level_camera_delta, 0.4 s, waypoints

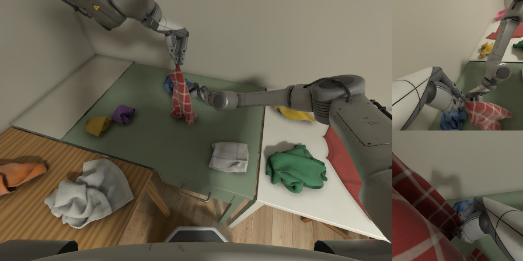R -70 541 593, -86 50 5, 5 -1 100, 0, tips 18 49 133, 27 56 136, 8 51 135, -11 51 131. L -62 330 552, 0 100 -1, -79 0 -61, 0, tips 17 -44 135, 26 -54 136, 5 -51 135, -11 -51 132. Base. Head 0 53. Camera 1393, 0 80 59, 100 0 0

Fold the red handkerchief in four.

R500500500500500500501t504535480i492475487m498491494r500500501 Lt506460478i492524488m500512493r500500500 B500500500 E500500
